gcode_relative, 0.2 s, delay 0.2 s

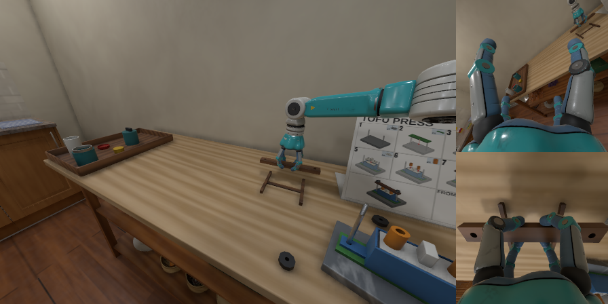R 474 -517 73, 0 0 -100, -97 24 0, 38, tips 0 -25 123, 25 0 122, 0 27 122, -27 0 122. L 344 319 389, 59 -80 -7, -80 -59 5, 126, tips 0 73 123, 73 0 123, 0 -73 123, -73 0 123. Base. Head -31 24. Camera 155 -48 360, 78 -47 -41, -52 -85 0

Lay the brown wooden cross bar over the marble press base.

T1 G91 G1 X-21.0 Y21.8 Z8.9 A0.0 B0.0 C0.0 S23.3
